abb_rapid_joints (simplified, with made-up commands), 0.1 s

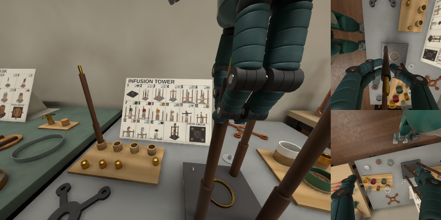R joints 20 124 20 127 -45 92 137, 250 -303 1164, 0 -1 -100, 0 100 -1, 126, tips 0 -75 146, 12 74 147, -12 74 147. L joints 116 38 -86 111 -72 76 101, 339 -14 1024, 0 0 -100, 99 14 0, 11, tips 0 16 145, 12 -14 145, -12 -12 146. Torso joints 482. Base. Head 15 23. Camera 197 25 1074, 89 24 -39, 27 -96 0
T_ROB_R: MoveAbsJ [20.3,124.0,19.6,127.3,-44.5,91.9,136.7], v10, fine, tool0;
T_ROB_R: g_MoveTo 126.1;
T_ROB_R: Set_thumb [0.0,-74.9,145.6];
T_ROB_R: Set_index [11.5,73.7,146.7];
T_ROB_R: Set_middle [-11.5,73.7,146.7];
T_ROB_L: MoveAbsJ [116.1,38.3,-86.3,110.9,-71.7,76.4,101.3], v10, fine, tool0;
T_ROB_L: g_MoveTo 11.4;
T_ROB_L: Set_thumb [0.0,15.8,144.9];
T_ROB_L: Set_index [11.5,-13.5,145.4];
T_ROB_L: Set_middle [-11.5,-11.8,145.6];
Set_torso [482.2];
Set_base [0.0,0.0,0.0];
Set_head [15.4,23.0];

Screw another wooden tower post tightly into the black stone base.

T_ROB_R: MoveAbsJ [19.9,124.3,19.6,127.3,-44.5,91.6,136.5], v20, fine, tool0;
T_ROB_R: Set_index [11.5,73.6,146.8];
T_ROB_R: Set_middle [-11.5,73.6,146.8];
T_ROB_L: MoveAbsJ [118.8,38.4,-89.8,111.0,-69.8,73.4,127.8], v150, fine, tool0;
T_ROB_L: g_MoveTo 11.7;
T_ROB_L: Set_thumb [0.0,15.9,144.9];
T_ROB_L: Set_index [11.5,-13.9,145.9];
T_ROB_L: Set_middle [-11.5,-11.5,145.3];
Set_base [0.1,0.0,0.0];
Set_head [15.3,23.0];
